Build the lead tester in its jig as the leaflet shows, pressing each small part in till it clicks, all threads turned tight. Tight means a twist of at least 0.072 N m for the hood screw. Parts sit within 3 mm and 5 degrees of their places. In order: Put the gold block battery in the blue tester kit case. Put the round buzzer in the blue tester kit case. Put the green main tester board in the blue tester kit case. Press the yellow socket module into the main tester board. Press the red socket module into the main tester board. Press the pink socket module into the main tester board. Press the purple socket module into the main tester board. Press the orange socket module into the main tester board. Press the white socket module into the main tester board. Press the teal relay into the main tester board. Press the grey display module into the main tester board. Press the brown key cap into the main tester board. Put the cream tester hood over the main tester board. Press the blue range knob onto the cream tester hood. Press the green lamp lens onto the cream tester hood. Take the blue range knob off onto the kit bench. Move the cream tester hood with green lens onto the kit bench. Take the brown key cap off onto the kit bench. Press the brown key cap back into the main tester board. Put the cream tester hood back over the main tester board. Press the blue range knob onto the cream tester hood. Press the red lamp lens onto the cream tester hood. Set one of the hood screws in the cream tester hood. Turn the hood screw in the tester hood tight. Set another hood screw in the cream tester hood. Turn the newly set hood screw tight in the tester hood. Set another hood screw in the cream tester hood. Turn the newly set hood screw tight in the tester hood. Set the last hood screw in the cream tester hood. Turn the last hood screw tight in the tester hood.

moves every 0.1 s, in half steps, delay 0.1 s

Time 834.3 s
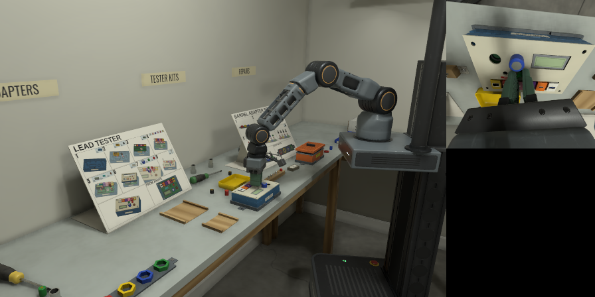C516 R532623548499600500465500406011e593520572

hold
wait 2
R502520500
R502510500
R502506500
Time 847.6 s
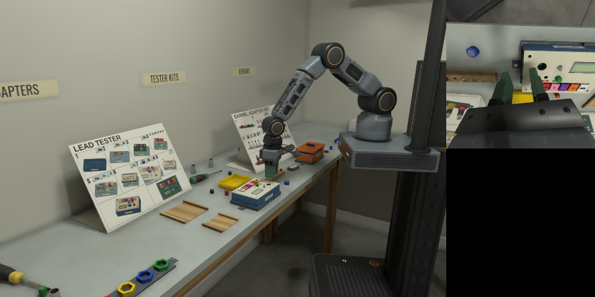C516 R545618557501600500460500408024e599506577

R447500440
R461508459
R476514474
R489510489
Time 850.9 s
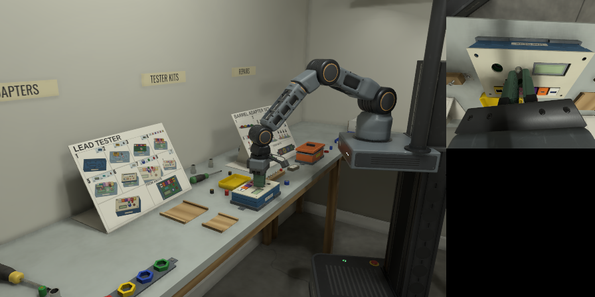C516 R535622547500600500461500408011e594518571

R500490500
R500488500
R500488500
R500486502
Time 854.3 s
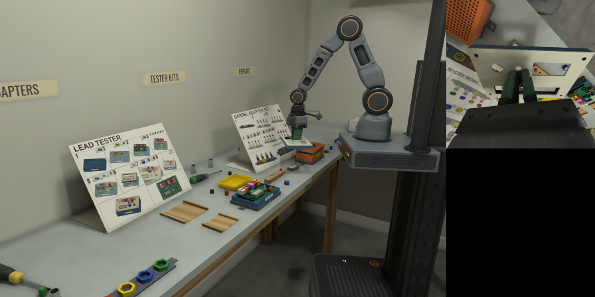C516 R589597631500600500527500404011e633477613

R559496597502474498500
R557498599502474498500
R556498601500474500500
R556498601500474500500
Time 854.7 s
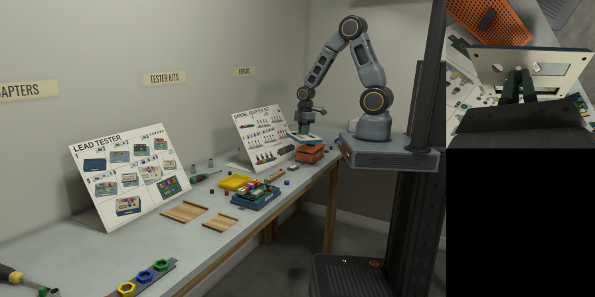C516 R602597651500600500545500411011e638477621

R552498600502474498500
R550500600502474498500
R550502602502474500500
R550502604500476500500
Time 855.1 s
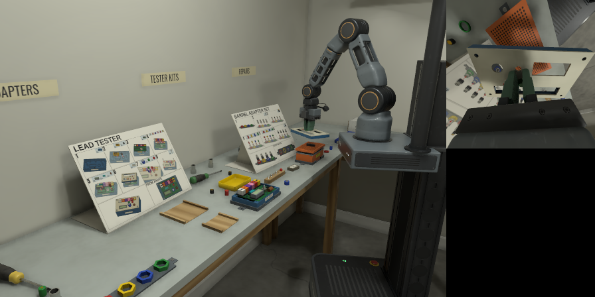C516 R615597674499600500563500422011e642479631

R546502606500476498500
R542506606502474498500
R536510607502474500500
R528512610500474500500
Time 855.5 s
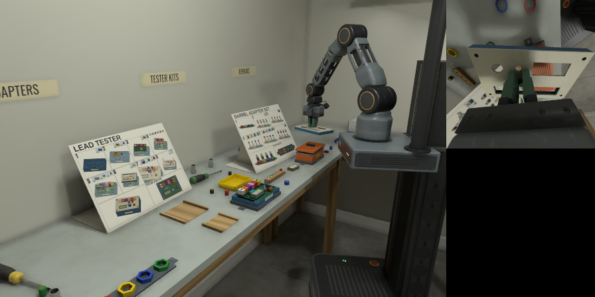C516 R623598693500600500575500433011e644486643

R513518611500474500500
R501524610502474500500
R490530608502476500500
R480536605502476498500
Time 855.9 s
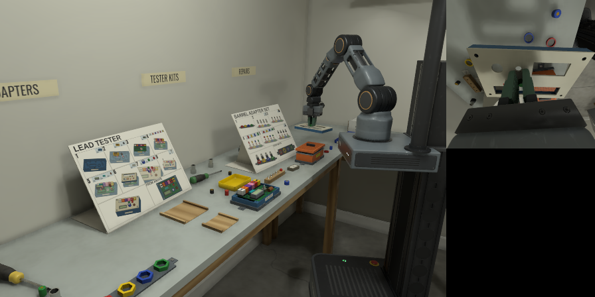C516 R626602716500600500586500449011e644498657

R470546600502480500500
R465554590502486500500
R463562569502492500500
R462566549
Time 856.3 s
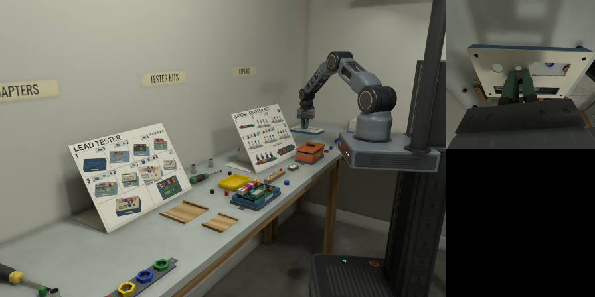C516 R619613737500600500592500460011e640519668

R468562530
R475550514500500500500
R484528505
hold
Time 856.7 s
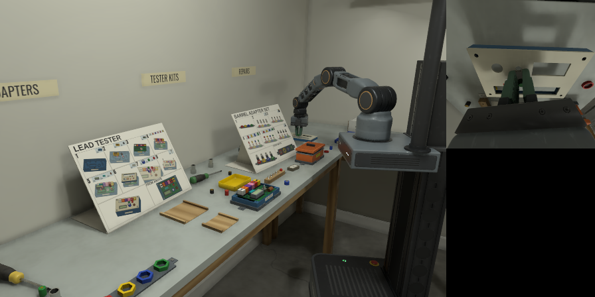C516 R614623741500600500592500461011e637532672

hold
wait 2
R500502500
R500506500
R500510500
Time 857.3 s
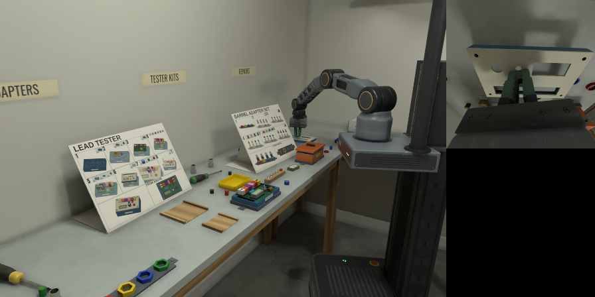C516 R614624741500600500592500461011e637533672

R500510500
R500510500
R500512500
R500512500
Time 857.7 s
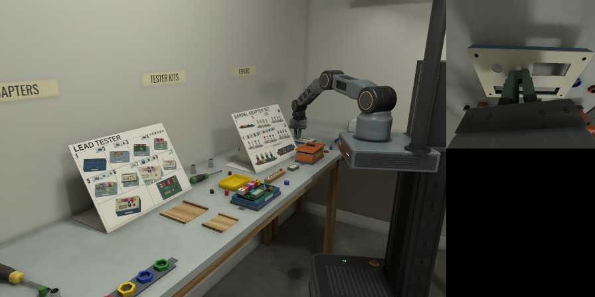C516 R614626742500600500592500461011e637535672

R500510500
R500510500
R500512498
R500512498
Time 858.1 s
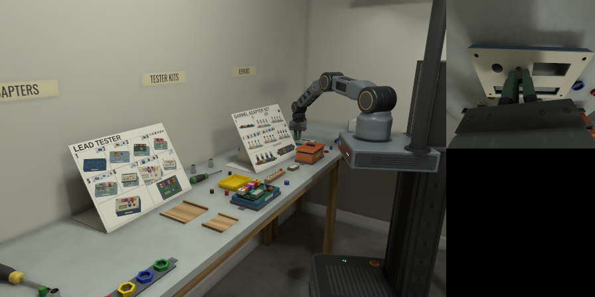C516 R614629742500600500592500461011e636536672

R500510500
R500510500
R500510500
R500508500
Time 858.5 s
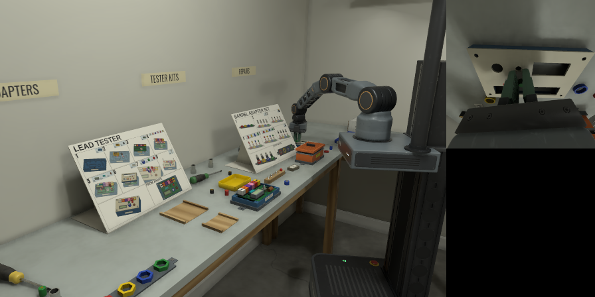C516 R614631741500600500592500461011e636538673

R500500500
hold
hold
hold
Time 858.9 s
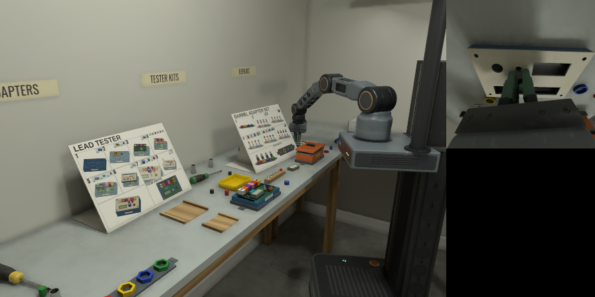C516 R614631741500600500592500461011e636538673

hold
hold
hold
R500500500500500500515
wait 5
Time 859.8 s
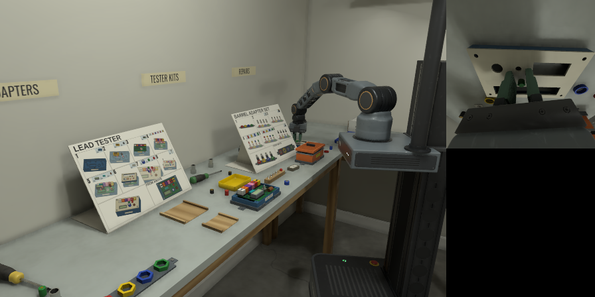C516 R614631741500600500592500461026e636538673

hold
hold
R500482500
R500466496
R499448482
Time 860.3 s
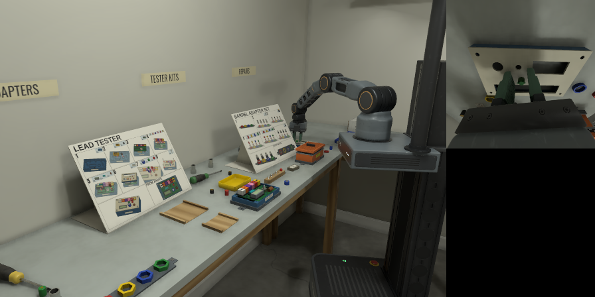C516 R614628741500600500592500461026e637535672

R497442462
R493442435
R491450411500502500500
R490458399
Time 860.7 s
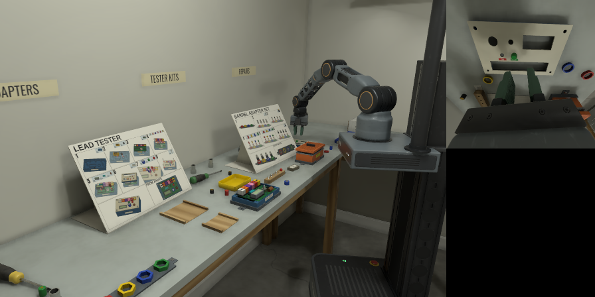C516 R612616728500600501592500460026e636515665

R492462397498504500500
R490466395498504500500
R486470393498504500500
R482474392498504500500
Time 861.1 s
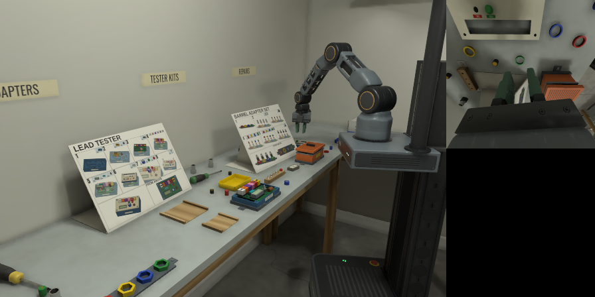C516 R610608703500600500591500458026e635498653

R480476394498504500500
R476480394500504500500
R472484392500504500500
R470488391498504500500
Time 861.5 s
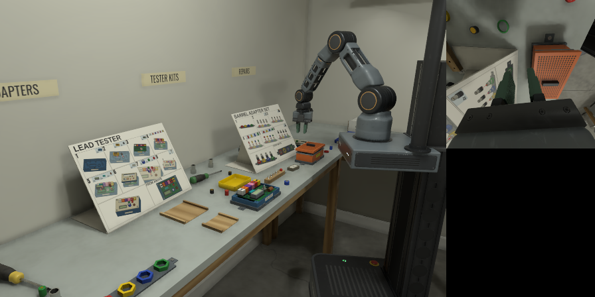C516 R605604680500600501589500455026e634487640

R468492393498504500500
R464494395498504500500
R462496395498504500500
R460500395498504500500
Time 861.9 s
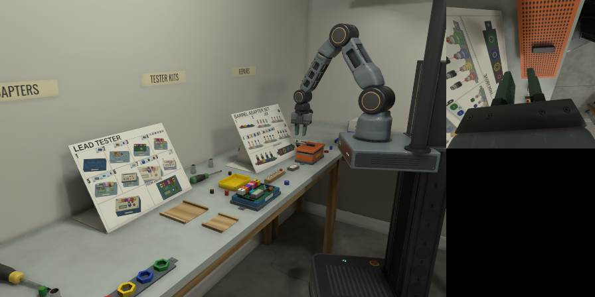C516 R598603661500600500588500453026e631482628

R460502395500506500500
R458506394
R456508394498504500500
R454512396498504500500
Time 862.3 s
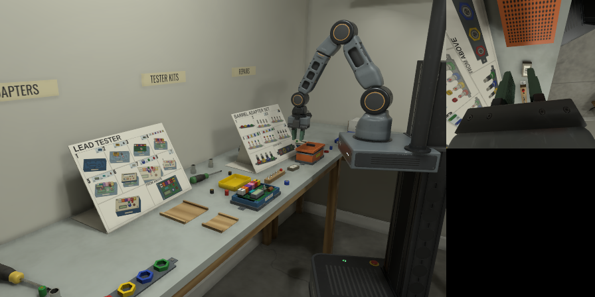C516 R590604638500600501586500450026e627480618

R454514398498504500500
R452516398500504502500
R452518400500504502500
R452518398498504500500
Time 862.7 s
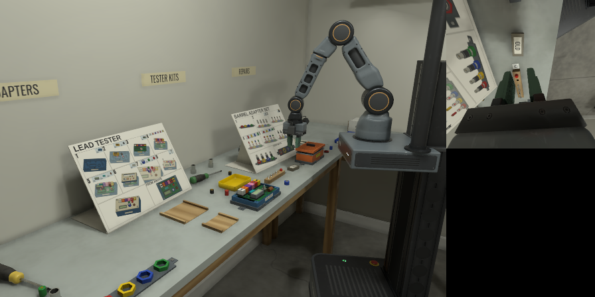C516 R579607614500600501585500447026e620482608

R452518398498504500500
R450518398498504500500
R450518398498504500500
R450518398498504502500
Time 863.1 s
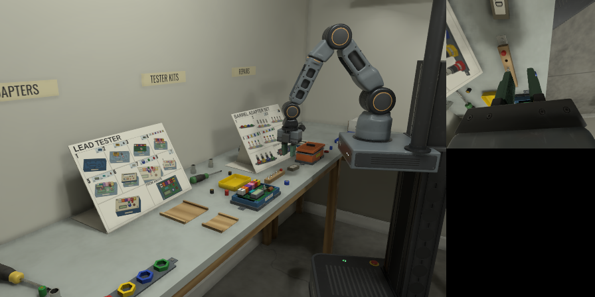C516 R569611593500600500583500444026e612487597

R450520398500504502500
R452520398500504500500
R450520400498504500500
R450520400498504500500
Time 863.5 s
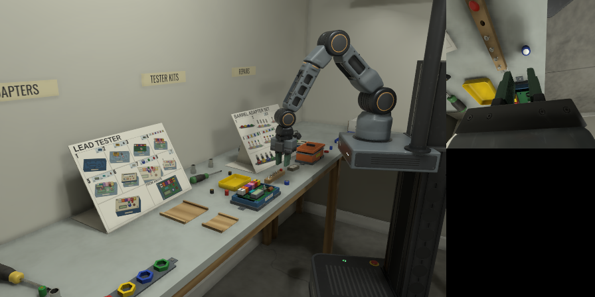C516 R560614575500600500581500442026e606494585

R452520400500504500500
R455518406
R460516419
R467514437
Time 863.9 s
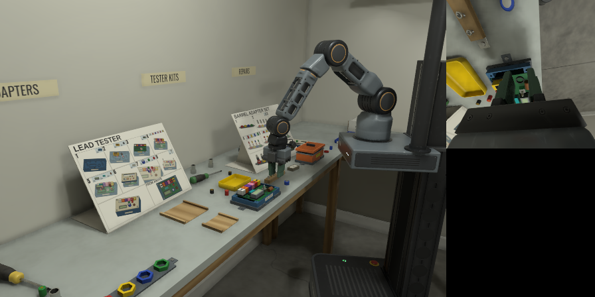C516 R550618554500600501580500441026e601503575

R474510452
R486504475
R495502492
hold
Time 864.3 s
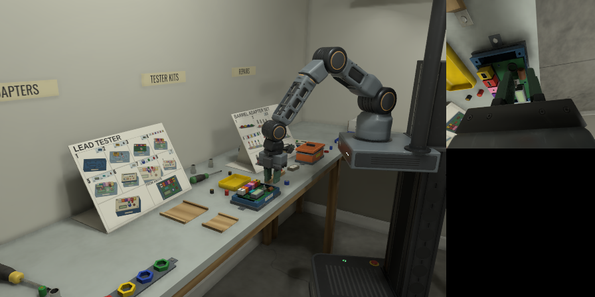C516 R547619549500600501580500441026e600508572

R500500500
hold
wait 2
R500516500498502502500
R500532500
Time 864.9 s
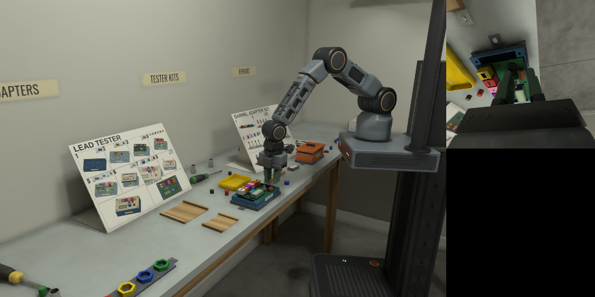C516 R547620549500600500580500440026e600508572

R500536500500504500500
R500528500
R500516500
hold
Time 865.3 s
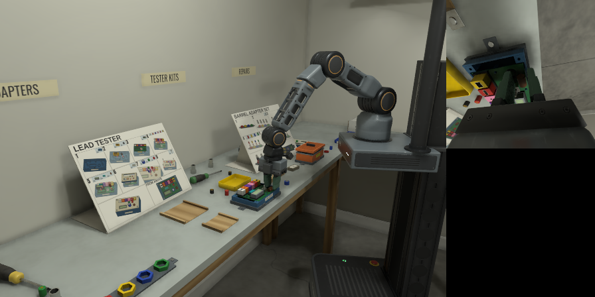C516 R547626549500600500579500439026e597512571

hold
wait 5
R500502500
R500504500502500500500
hold
